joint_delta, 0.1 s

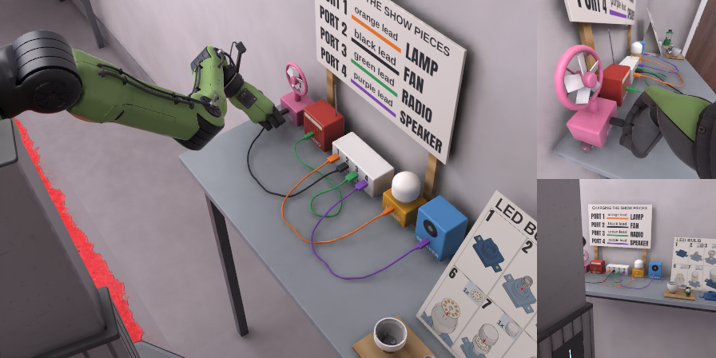R joints 8 41 66 -102 161, 314 -618 22, 11 -50 -86, -98 -22 0, 0, tips 17 39 105, 19 53 107, 6 43 70, -10 40 62. Torso joints 824. Base. Camera -837 -258 1127, 65 -18 -74, -35 -93 -8

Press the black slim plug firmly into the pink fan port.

R517502475513488500t504519487i505481486m500500498r500500497 B500500500
